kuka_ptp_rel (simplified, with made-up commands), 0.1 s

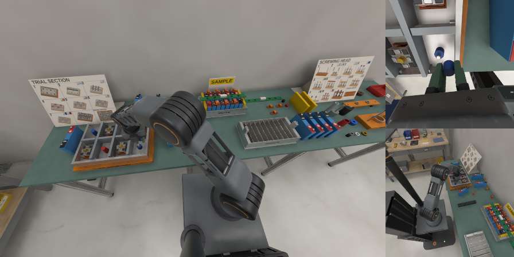R joints -53 38 89 0 53 43, 368 408 129, 1 0 -100, 18 -98 0, 21. Torso joints 522. Base. Head -5 56. Camera 11 161 718, 56 -5 -83, -9 -100 0

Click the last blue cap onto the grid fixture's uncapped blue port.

PTP_REL {A1 -0.66, A2 1.51, A3 -1.31, A4 -0.16, A5 0.01, A6 0.86}
GRIP(0.0)
